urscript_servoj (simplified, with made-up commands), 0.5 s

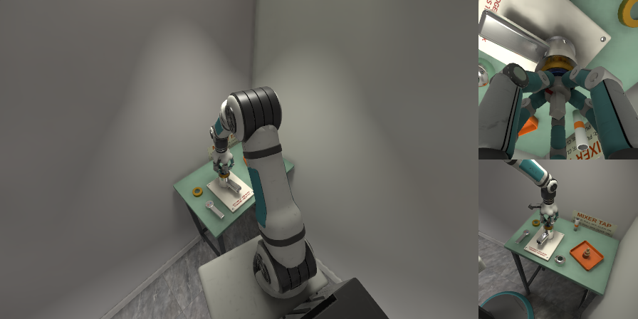R joints 4 33 105 0 43 -2, 587 -37 163, 0 0 -100, 100 -3 0, 24, tips 0 -21 146, 19 -6 146, 11 16 146, -12 16 146, -20 -6 146. Torso joints 982. Base. Head -26 47. Camera 14 151 887, 61 -30 -74, -44 -90 0
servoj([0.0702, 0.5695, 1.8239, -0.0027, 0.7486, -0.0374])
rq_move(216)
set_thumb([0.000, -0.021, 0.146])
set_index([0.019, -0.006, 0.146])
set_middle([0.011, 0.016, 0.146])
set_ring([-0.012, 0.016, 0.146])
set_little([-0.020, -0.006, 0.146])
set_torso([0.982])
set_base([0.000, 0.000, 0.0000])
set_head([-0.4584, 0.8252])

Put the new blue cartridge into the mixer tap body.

servoj([0.0693, 0.5716, 1.8230, -0.0037, 0.7484, -0.0445])
rq_move(208)
set_thumb([0.000, -0.024, 0.146])
set_index([0.022, -0.007, 0.147])
set_middle([0.013, 0.019, 0.146])
set_ring([-0.014, 0.019, 0.146])
set_little([-0.022, -0.007, 0.147])
set_base([0.000, 0.000, 0.0001])
